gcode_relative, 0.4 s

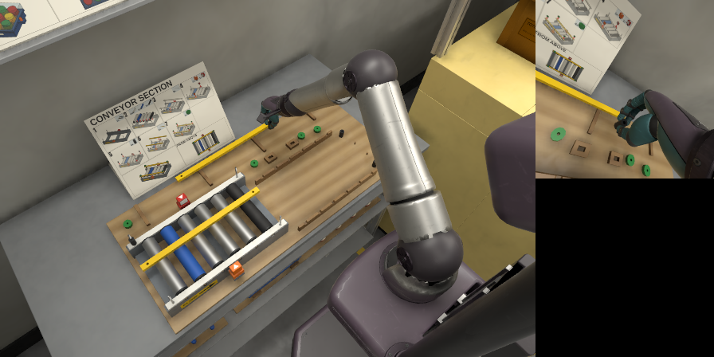R 707 -120 140, 7 -1 -100, 99 -13 7, 6, tips 15 36 124, 23 58 125, 5 57 125, -10 43 56, -22 42 51. Base. Camera 8 420 1130, 44 -33 -83, -61 -79 -1

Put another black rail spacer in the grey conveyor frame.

G91 G1 X-32.0 Y85.5 Z23.5 A-0.2 B0.2 C7.8 S0.0
